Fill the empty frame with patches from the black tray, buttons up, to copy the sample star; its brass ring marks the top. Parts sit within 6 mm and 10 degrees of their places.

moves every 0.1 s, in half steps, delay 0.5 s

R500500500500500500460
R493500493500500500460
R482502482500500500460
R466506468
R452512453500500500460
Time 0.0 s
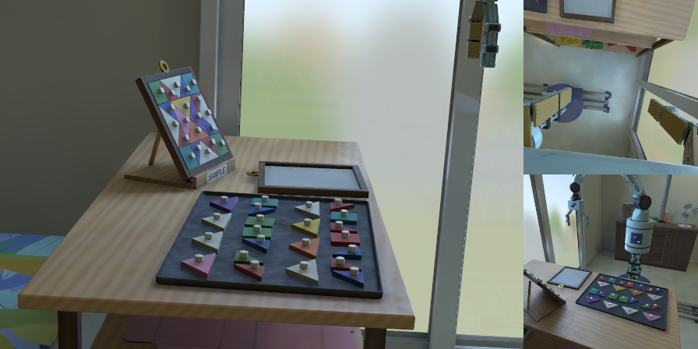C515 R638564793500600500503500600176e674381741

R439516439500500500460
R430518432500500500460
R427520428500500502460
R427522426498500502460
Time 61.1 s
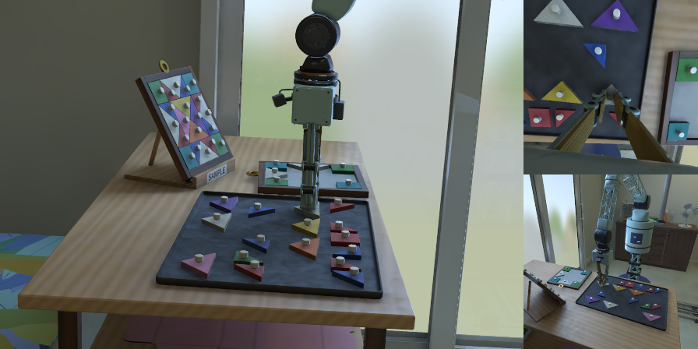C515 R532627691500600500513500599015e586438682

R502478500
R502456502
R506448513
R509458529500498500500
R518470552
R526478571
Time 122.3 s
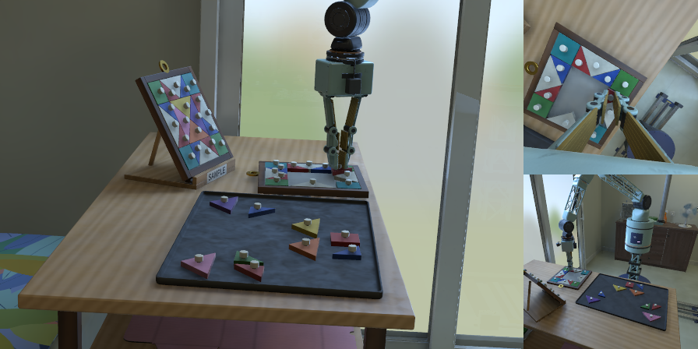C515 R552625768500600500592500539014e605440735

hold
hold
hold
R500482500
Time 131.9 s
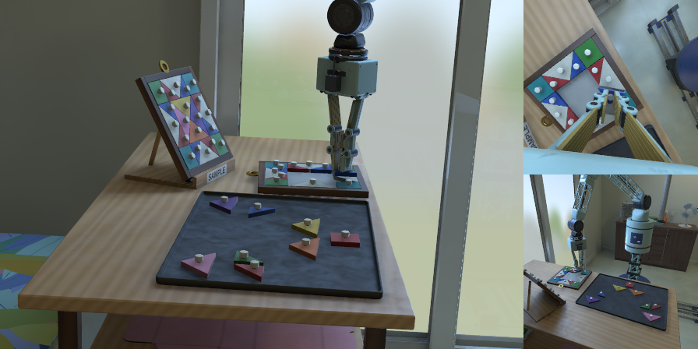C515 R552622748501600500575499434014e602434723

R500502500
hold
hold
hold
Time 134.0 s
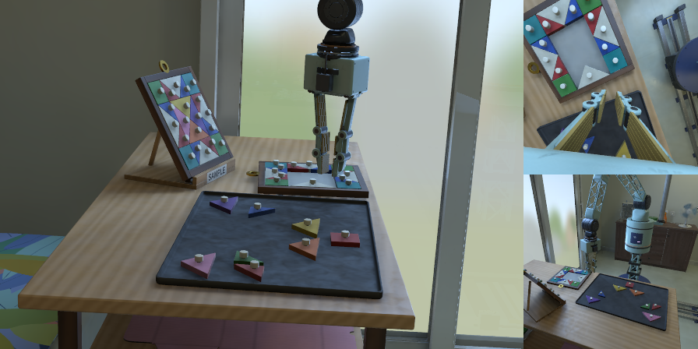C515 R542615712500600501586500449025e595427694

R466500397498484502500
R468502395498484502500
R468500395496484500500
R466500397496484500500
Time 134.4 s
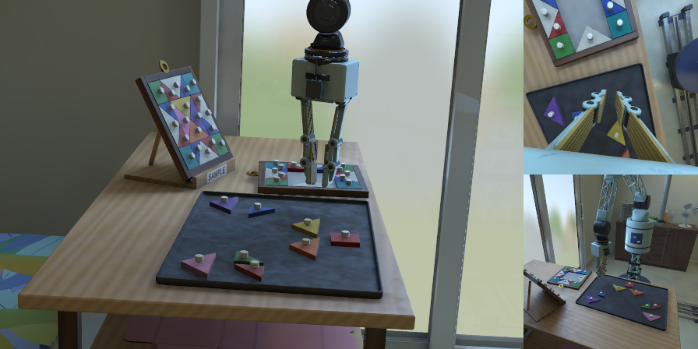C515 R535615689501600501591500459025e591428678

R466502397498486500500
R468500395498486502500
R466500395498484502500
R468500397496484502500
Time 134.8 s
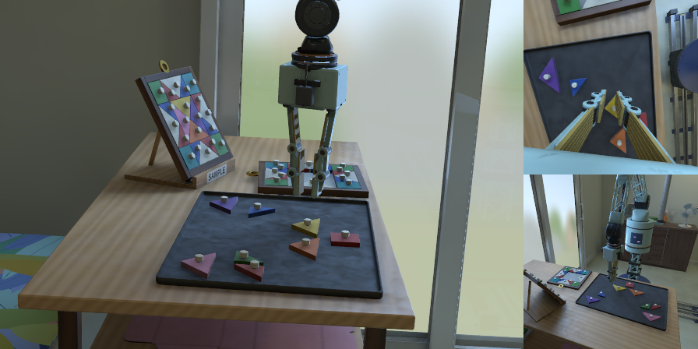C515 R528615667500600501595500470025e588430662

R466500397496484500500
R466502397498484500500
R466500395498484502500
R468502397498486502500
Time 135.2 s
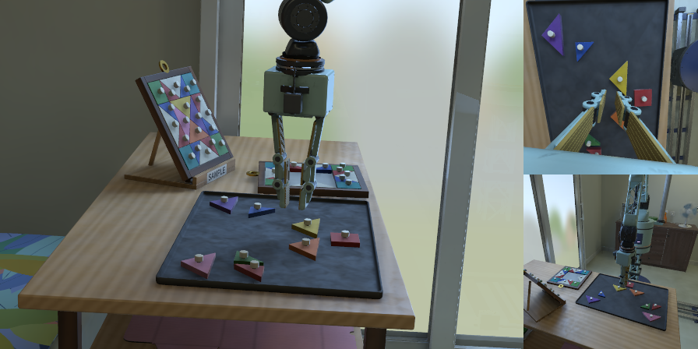C515 R521615644501600501598500480025e587434646

R469502405496486502500
R472506415496488502500
R480510432496490502500
R484512449498492502500
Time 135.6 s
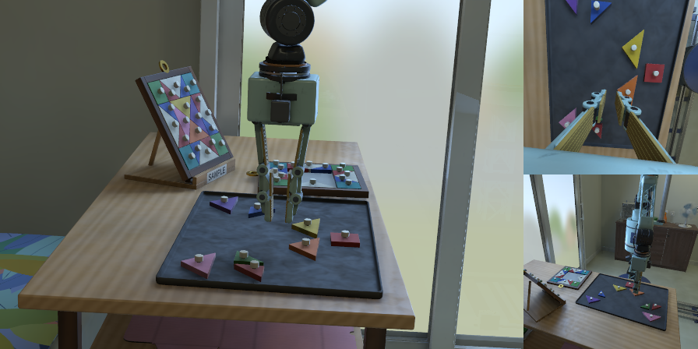C515 R513615622501600501600499493025e586440632

R488510469
R494508481498498502500
R495504493496498502500
R500500498
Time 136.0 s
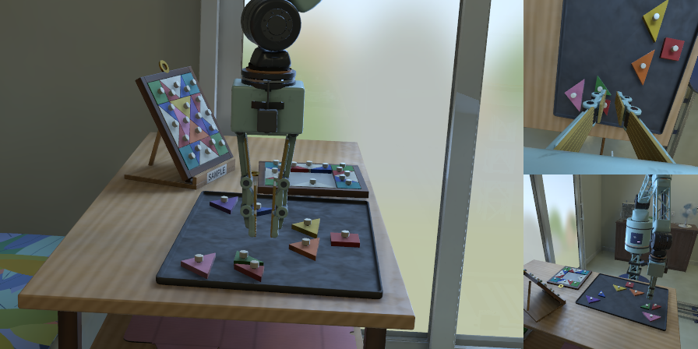C515 R507616602501600501600499502025e585446620

hold
R500500500
R498502500
R500516500
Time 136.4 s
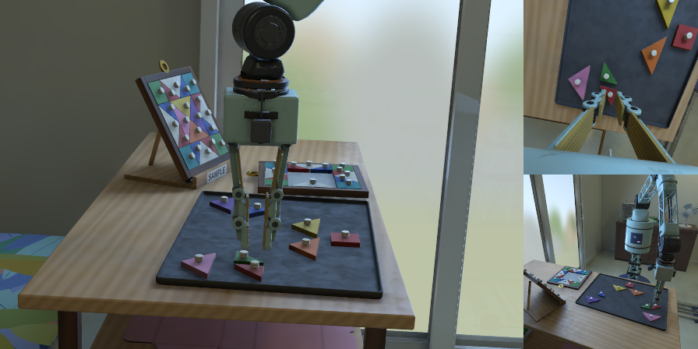C515 R505618596501600501600499506025e585449617

R500530500
R500536500
R500532500
R502524500
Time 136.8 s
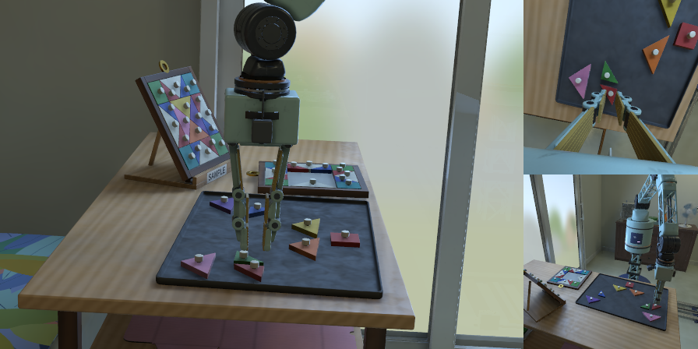C515 R505618596500600500600500506025e585449618

R500516500
hold
hold
R500500500500500500485
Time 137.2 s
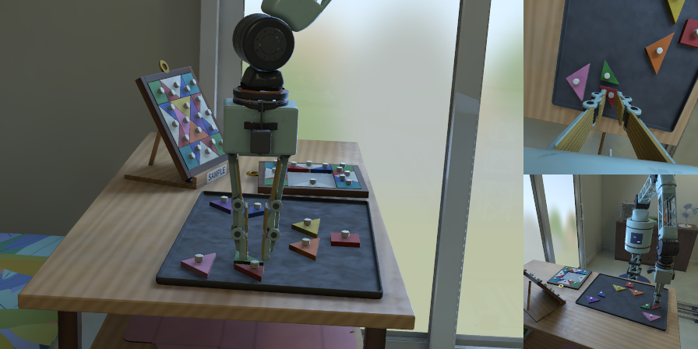C515 R505624596500600500600500506025e583454617

hold
hold
hold
hold
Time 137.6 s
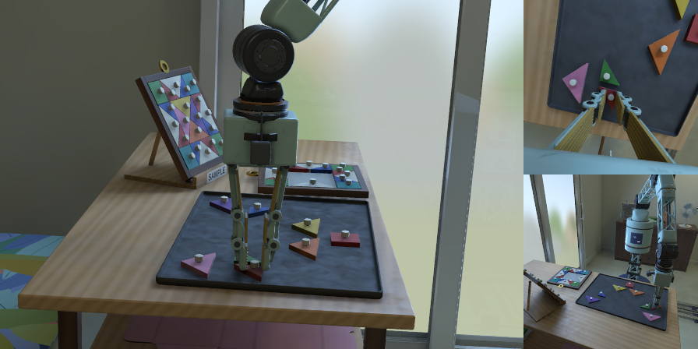C515 R505627596500600500600500506025e582455617

R500500500500500500495
hold
hold
R500478500
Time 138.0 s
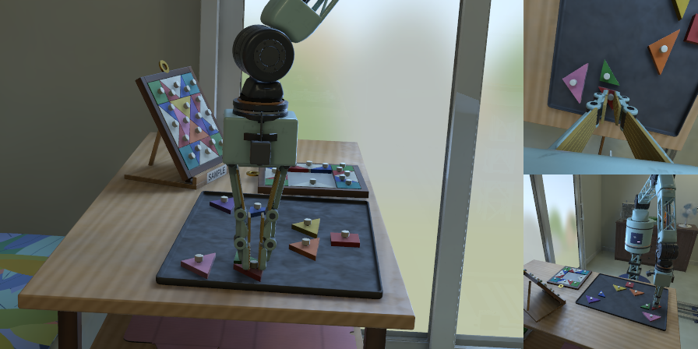C515 R505627596500600500600500506014e582455617

R502456502
R506446515
R508458533
R515472559
R521480578500498498500
R525490594
R530496603502498498500
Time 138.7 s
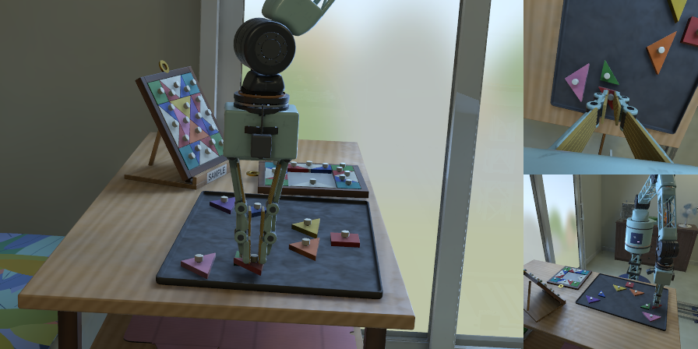C515 R505620596499600500600501506014e585449618

R528500607
R528500607502498498500
R530500607
R530500607504498498500
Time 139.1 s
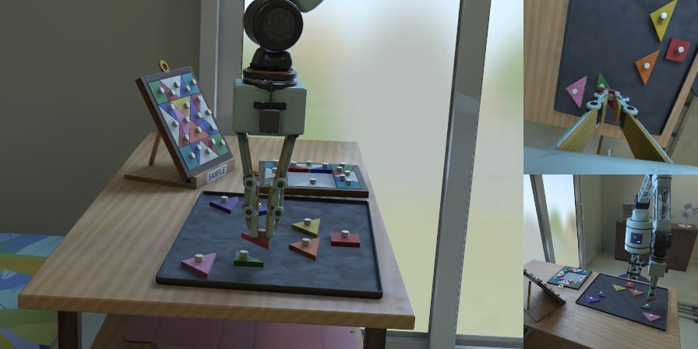C515 R509615610499600499600501507014e586440629

R530498607504498498500
R528500605
R528500605502498498500
R528500605
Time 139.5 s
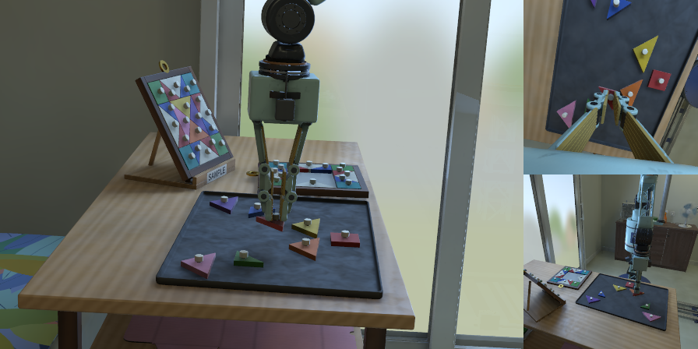C515 R515615633499600499600501508014e586435644

R528500607502498500500
R530500607
R530500607502498498500
R528500607504498498500
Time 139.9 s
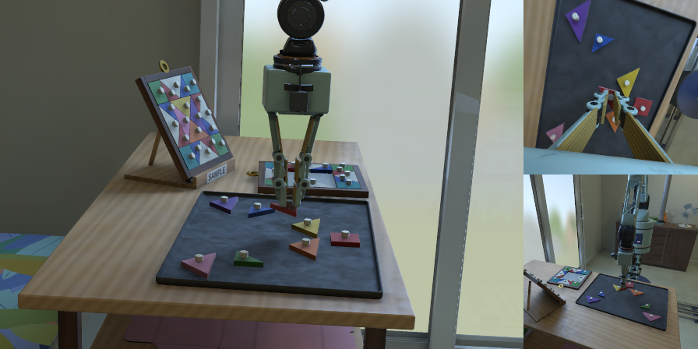C515 R522615656499600499600501509014e588431659

R528502605
R528500605502498500500
R528500607
R530500607502498500500
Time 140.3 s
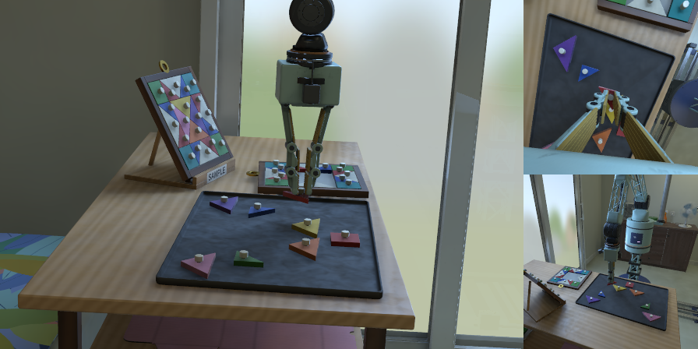C515 R528615679499600499599501511014e590429675

R530500605
R528500605504498498500
R525504598
R524510586
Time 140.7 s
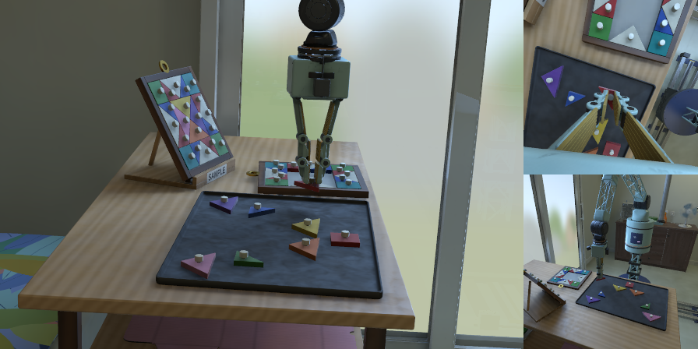C515 R534615702499600499599501513014e593428692

R520512570
R514514553502498502500
R508516533
R504512520
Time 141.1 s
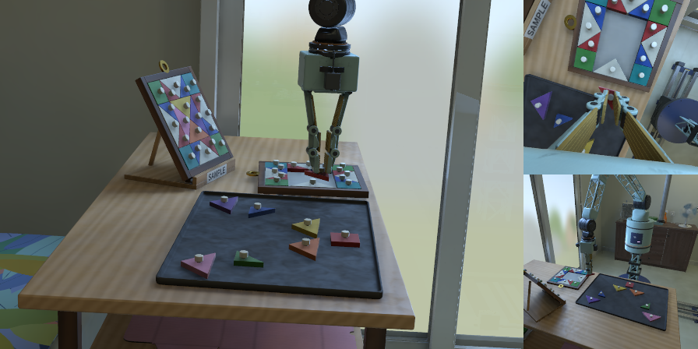C515 R540615725500600499599500514014e598429707

R503506508
hold
R500500500502500500500
hold
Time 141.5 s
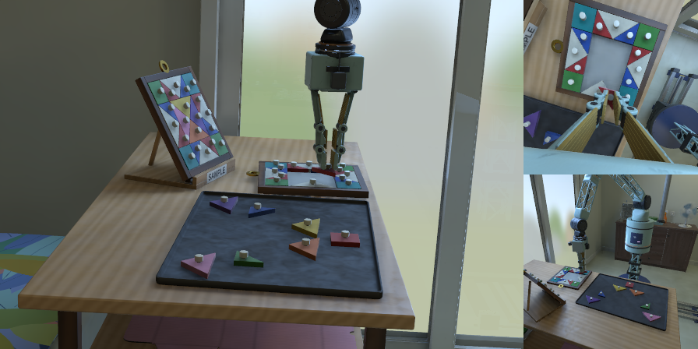C515 R544618739500600499599500515014e600432716

hold
R500512500
R502522500
R500528500
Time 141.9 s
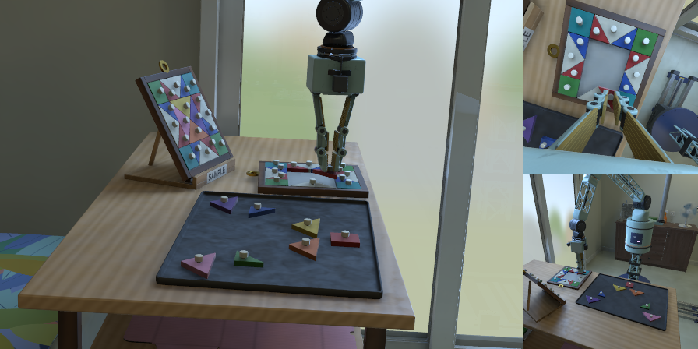C515 R545619740500600500599501515014e599432716

R500524500
R500518496
R501512494
R503506494
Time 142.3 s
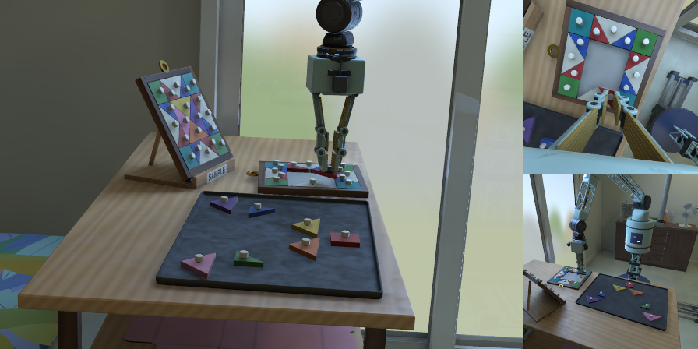C515 R545620740500600500599500515014e599434717

R502504498500500500511
hold
hold
hold
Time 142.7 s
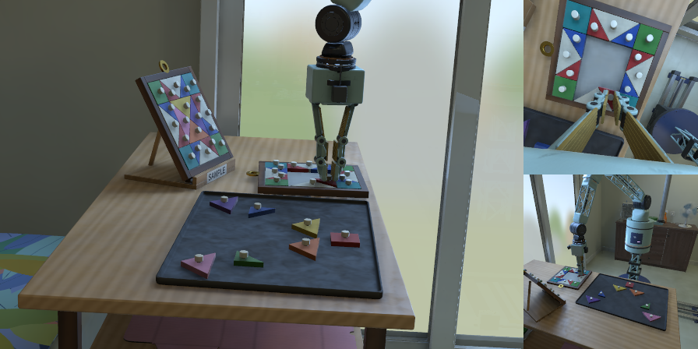C515 R545625740500600500599500515014e597437717

hold
hold
R500482500
R500462498
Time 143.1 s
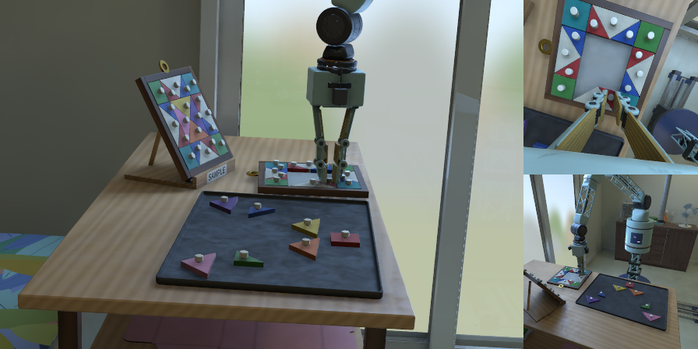C515 R545626740500600500599500515025e597437717

R492454487
R481464474
R467476457
R457482444
R450492429
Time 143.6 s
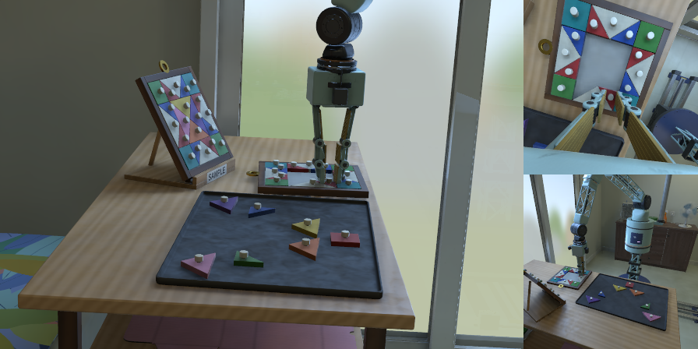C515 R545623740500600500599500515025e598434716

R445498424
R443500420
R441500420
R443502420
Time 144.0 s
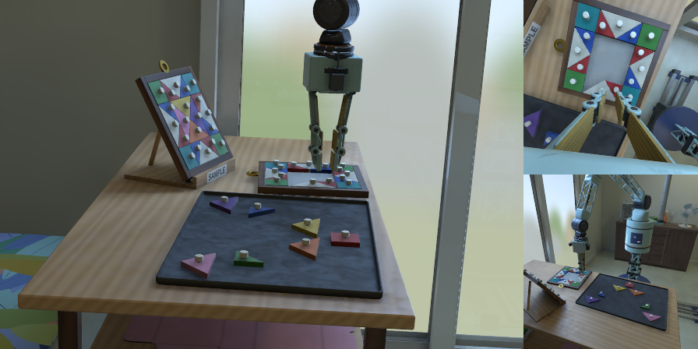C515 R540616733500600500599500515025e597430709

R443502422
R443500422
R443500422
R449502427
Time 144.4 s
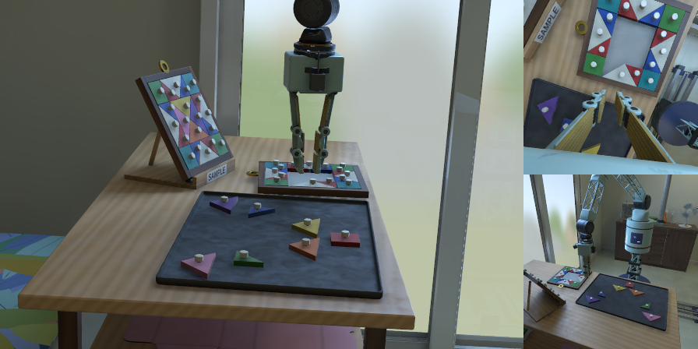C515 R528615716500600501599499515025e591434696

R454506435
R462510448
R471510461
R483510474
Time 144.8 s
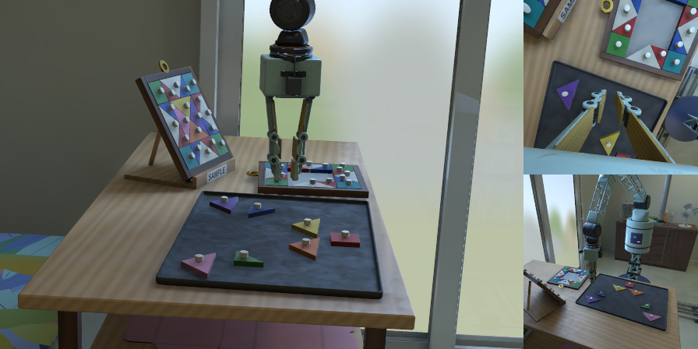C515 R516615699501600501599499515025e586438684

R488508485
hold
hold
R500500500
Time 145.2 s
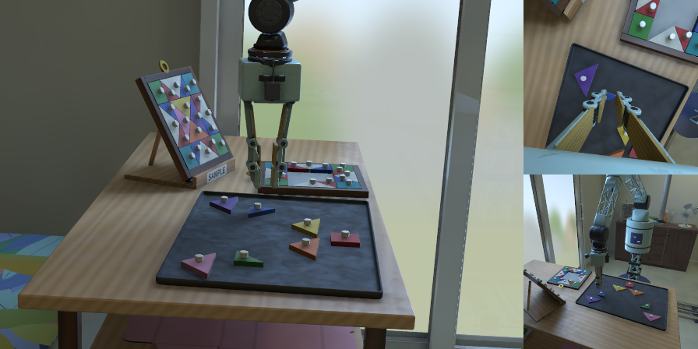C515 R507617686501600501599499515025e583443676

hold
hold
hold
R502514500
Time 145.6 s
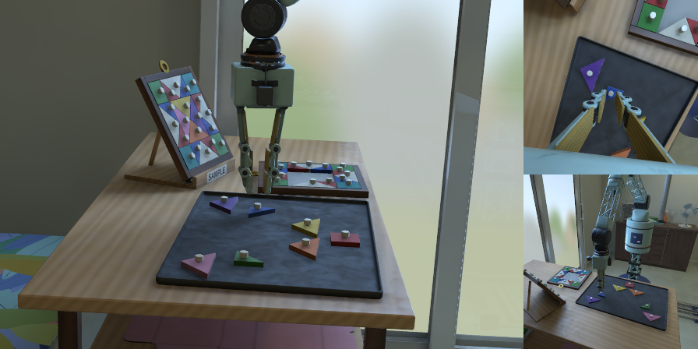C515 R504618683500600500599500515025e582445675

R502530500
R500538500
R500532500
R500522500
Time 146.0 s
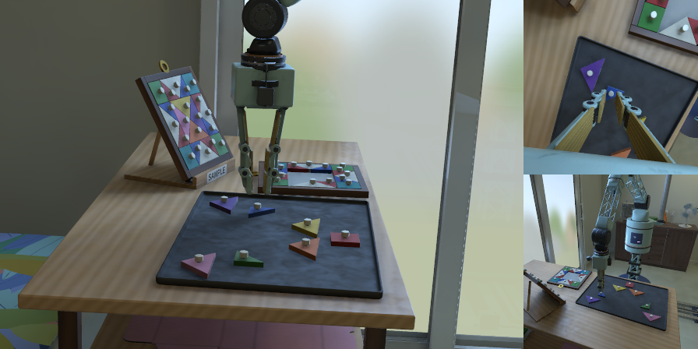C515 R504618683500600500599500515025e582445675

R500514500
R500506500
hold
hold
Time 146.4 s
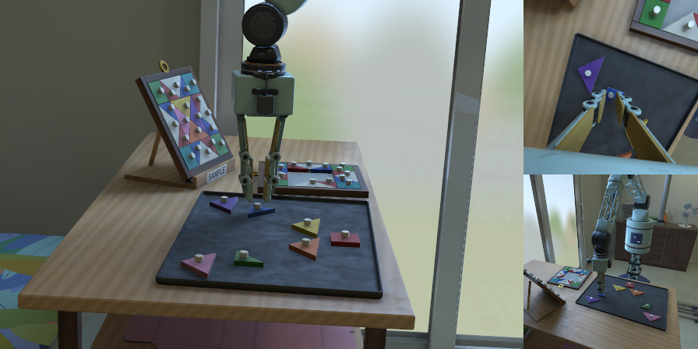C515 R505624683500600500599500515025e580450675

R500500500500500500485
hold
hold
hold
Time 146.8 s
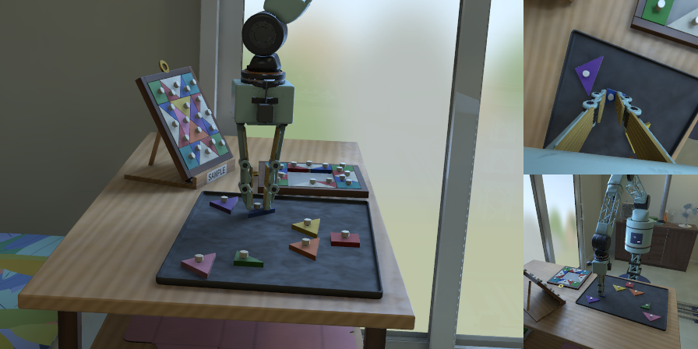C515 R505627683500600500599500515025e579451675

hold
R500500500500500500495
hold
hold
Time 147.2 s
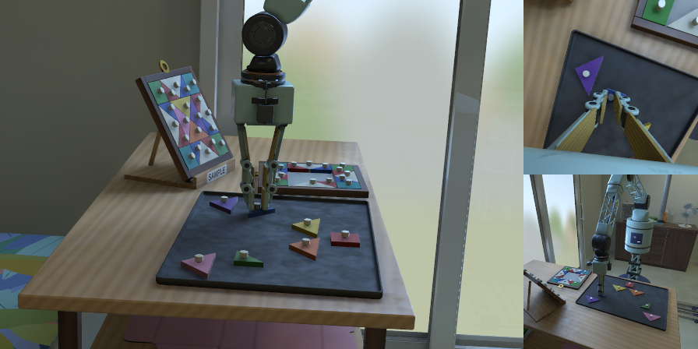C515 R505627683500600500599500515014e579451675

R500478500
R500456502
R506446513
R512458531
R518472552500498498500
R526478569
R532492583500496498500
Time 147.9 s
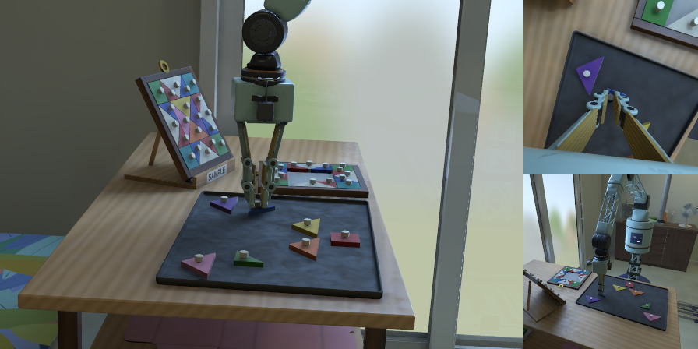C515 R505622683499600500599501515014e581447675

R535496593
R535500597500498500500
R535500595500496500500
R535500595
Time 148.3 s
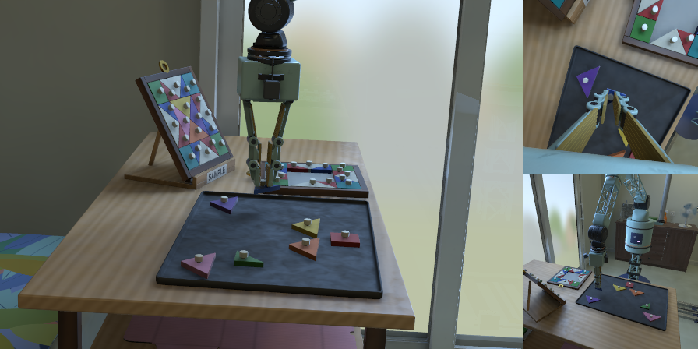C515 R509615694500600500599500516014e585441681

R535502593502498498500
R534506587502498498500
R529508577
R523512562504498500500
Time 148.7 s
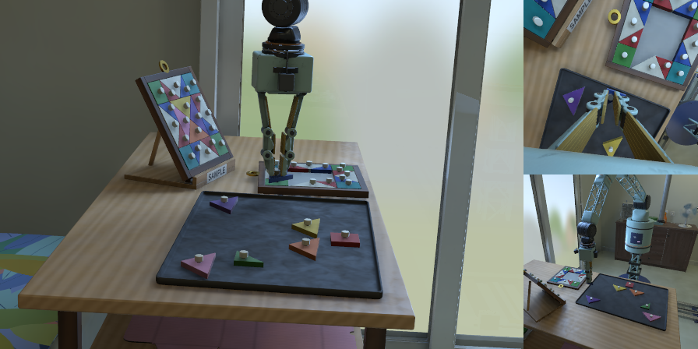C515 R516615714499600499598501519014e589438696

R517516546
R512516531504498500500
R506510519502498500500
R503504508
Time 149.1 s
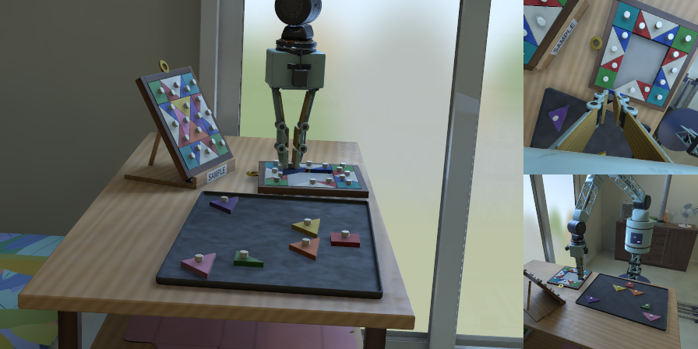C515 R523616732500600499598501520014e593439708

hold
hold
hold
R500512498
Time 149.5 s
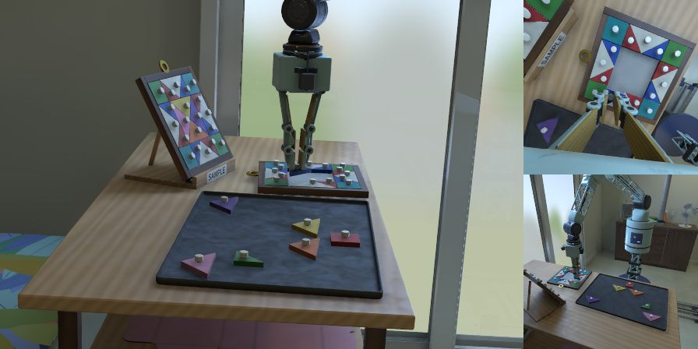C515 R526619740500600500598500522014e593441713

R500524498
R500528500
R500524500
R498518496
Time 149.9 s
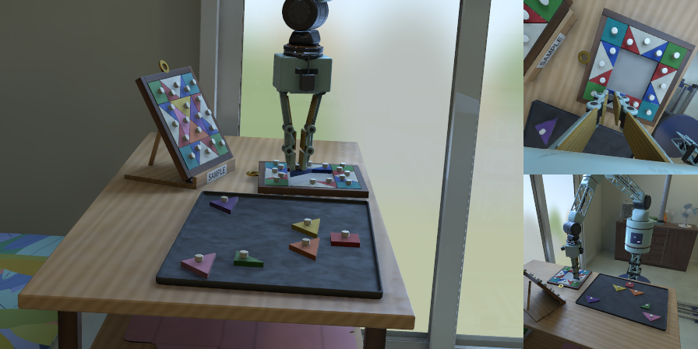C515 R526619740500600500598500522014e593441713

R497512494
R497504494
R500502498500500500511
hold
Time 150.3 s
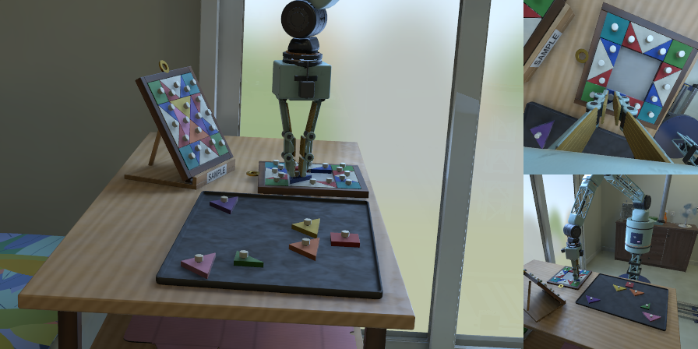C515 R526624740500600500598500522014e592445714

hold
hold
hold
hold
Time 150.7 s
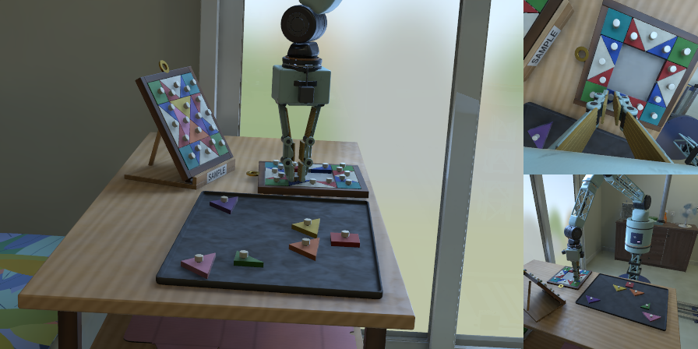C515 R526626739500600500598500522014e591446713

hold
hold
R500482500
R500464498
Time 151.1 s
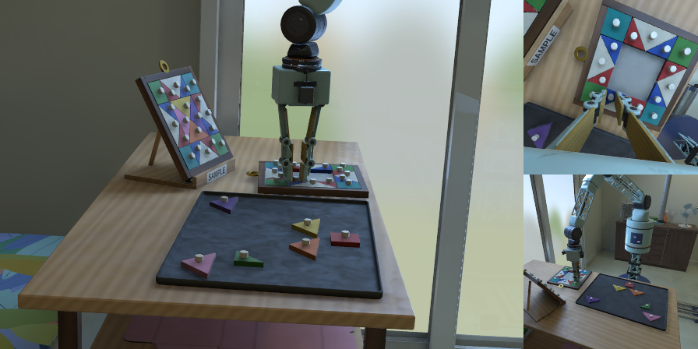C515 R526626739500600500598500522025e591446713

R500454484500504500500
R502464464500508500500
R503476437500512498500
R505482419500514498500
R505492401500518498500
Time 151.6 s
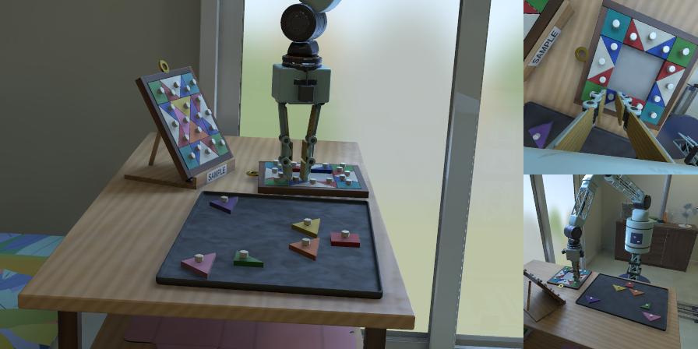C515 R526622739500600500598500522025e592443713

R506496393500520500500
R505498387498520500500
R507500386498520498500
R505502389498522498500
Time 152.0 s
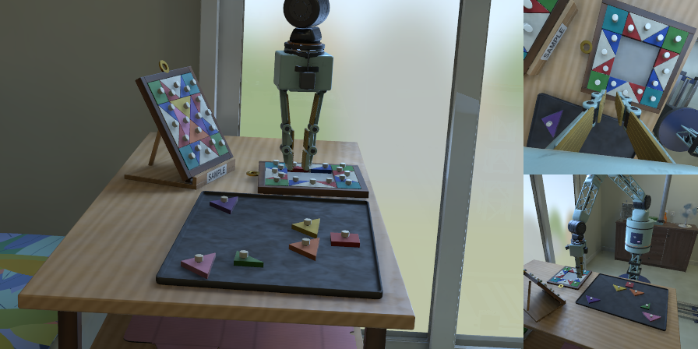C515 R526616727500600500599500513025e593436705

R505500387498522498500
R507500386498520498500
R505500389498520500500
R506504397496518500500
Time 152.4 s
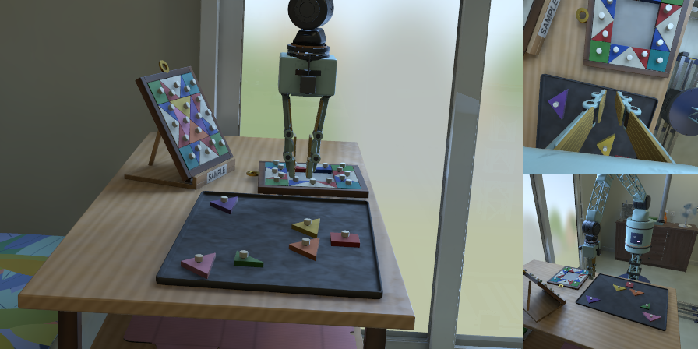C515 R528615703499600501600501498025e591431689

R506506409496516498500
R504508427498514498500
R504510445498510498500
R502510464496506500500
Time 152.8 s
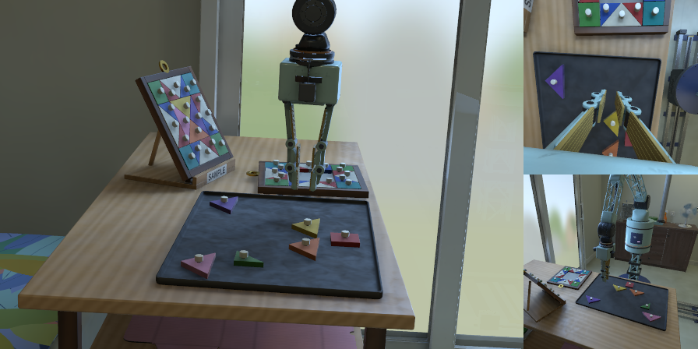C515 R529615679499600502598501482025e589429672

R500510480496504500500
R501506492
hold
R500498500
